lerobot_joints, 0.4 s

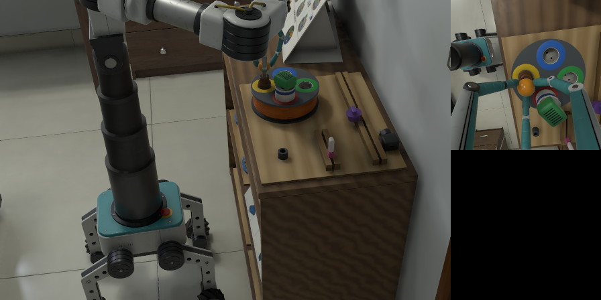R joints 83 44 -89 111 -97 88 -73, 431 -109 145, 0 0 -100, 77 -64 1, 29, tips 0 -21 199, 19 11 199, -17 10 199. Torso joints 447. Base. Camera 113 -1674 1174, 9 76 -64, 99 -16 -5
{"j1.pos": 82.8, "j2.pos": 43.6, "j3.pos": -89.5, "j4.pos": 110.5, "j5.pos": -97.3, "j6.pos": 87.8, "j7.pos": -73.1, "grip.pos": 17, "thumb_x.pos": 0.0, "thumb_y.pos": -21.0, "thumb_z.pos": 198.5, "index_x.pos": 19.3, "index_y.pos": 11.0, "index_z.pos": 199.2, "middle_x.pos": -17.1, "middle_y.pos": 10.3, "middle_z.pos": 199.2, "t1.pos": 446.8, "forward.pos": 0.0, "left.pos": 0.0, "turn_left.pos": 0.0}

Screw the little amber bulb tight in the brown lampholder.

{"j1.pos": 81.3, "j2.pos": 43.5, "j3.pos": -87.6, "j4.pos": 110.4, "j5.pos": -97.8, "j6.pos": 89.1, "j7.pos": -14.7, "grip.pos": 8, "thumb_x.pos": 0.0, "thumb_y.pos": -6.2, "thumb_z.pos": 194.1, "index_x.pos": -2.3, "index_y.pos": -0.5, "index_z.pos": 191.4, "middle_x.pos": 3.5, "middle_y.pos": -2.0, "middle_z.pos": 191.3, "t1.pos": 446.0, "forward.pos": 0.0, "left.pos": 0.1, "turn_left.pos": 0.0}
